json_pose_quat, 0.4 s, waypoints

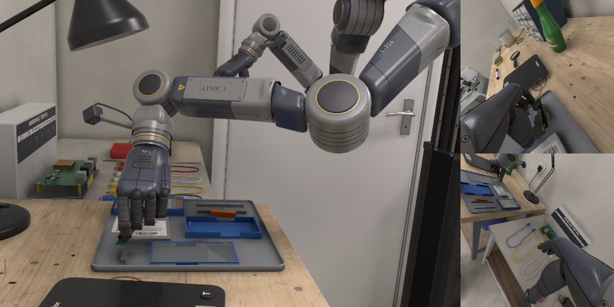R 367 -331 1084, 0 1 -100, 91 42 0, 96, tips 15 -12 123, 21 106 124, 4 106 125, -13 107 122, -28 104 102. L 606 233 936, 3 -1 -100, -13 -99 0, 3, tips 18 -34 106, 19 -58 108, 6 -45 63, -10 -41 57, -22 -41 52. Base. Camera 578 915 1224, -17 -96 -22, -99 16 6
{"right": {"position": [0.367, -0.331, 1.084], "rotation": [0.003, -0.540, -0.842, -0.001], "gripper": 0.096, "thumb": [0.015, -0.012, 0.123], "index": [0.021, 0.106, 0.124], "middle": [0.004, 0.106, 0.125], "ring": [-0.013, 0.107, 0.122], "little": [-0.028, 0.104, 0.102]}, "left": {"position": [0.606, 0.233, 0.936], "rotation": [0.003, 0.998, -0.067, 0.014], "gripper": 0.003, "thumb": [0.018, -0.034, 0.106], "index": [0.019, -0.058, 0.108], "middle": [0.006, -0.045, 0.063], "ring": [-0.010, -0.041, 0.057], "little": [-0.022, -0.041, 0.052]}, "base": [0.000, 0.000, 0.000]}

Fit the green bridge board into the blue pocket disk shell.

{"right": {"position": [0.366, -0.331, 1.084]}, "left": {"position": [0.591, 0.219, 0.939], "rotation": [0.005, 0.960, -0.281, 0.016], "gripper": 0.000, "thumb": [0.018, -0.038, 0.104], "index": [0.019, -0.054, 0.106], "ring": [-0.010, -0.042, 0.056], "little": [-0.022, -0.042, 0.051]}}
